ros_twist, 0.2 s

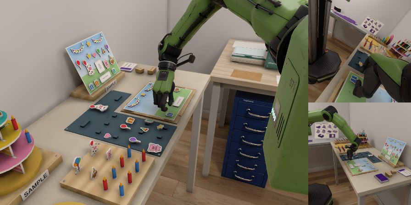R 374 -430 30, -10 8 -99, 16 99 6, 15, tips 17 26 107, 17 68 108, 6 44 74, -10 40 66. Base. Camera 230 346 522, 21 -84 -51, -97 -24 -1

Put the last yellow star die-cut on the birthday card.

twist: {linear: {x: 0.051, y: 0.141, z: 0.021}, angular: {x: -0.06, y: 0.24, z: -0.57}}
gripper: {position: 0.013}
thumb: {thumb_x: 0.000, thumb_y: 0.005, thumb_z: -0.001}
index: {index_x: 0.000, index_y: 0.000, index_z: 0.000}
middle: {middle_x: 0.000, middle_y: 0.000, middle_z: 0.000}
ring: {ring_x: 0.000, ring_y: 0.000, ring_z: 0.000}
cmd_vel: {linear: {x: 0.000, y: 0.000}, angular: {z: 0.00}}
